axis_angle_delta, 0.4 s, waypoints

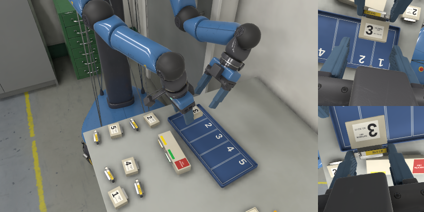R 637 110 116, -6 25 -97, 97 22 -1, 54. L 622 192 150, 14 -55 -82, -97 -24 0, 68. Camera 1178 -143 769, -66 21 -72, 31 95 -1

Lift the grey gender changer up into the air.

right position: 0.1 0.5 0.1; rotation: 0.76 -0.63 0.19 0.3; gripper: 3.8
left position: 0.0 -0.1 0.0
